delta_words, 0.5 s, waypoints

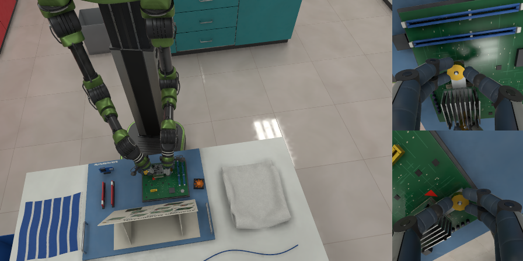R -307 1432 699, 0 100 0, -90 0 44, 13, tips 0 -15 144, 12 15 146, -12 16 146. L -177 1432 714, 0 100 0, -11 0 -99, 14, tips 0 16 144, 12 -14 146, -12 -16 146. Base. Camera 2247, -2 83 56, 100 3 0

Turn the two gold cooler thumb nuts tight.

R right 1 away 1 cw 10 close 13t500526486i500480491m500478490 L right 0 cw 11 close 14t500473486i500523489m500523490 B500500500
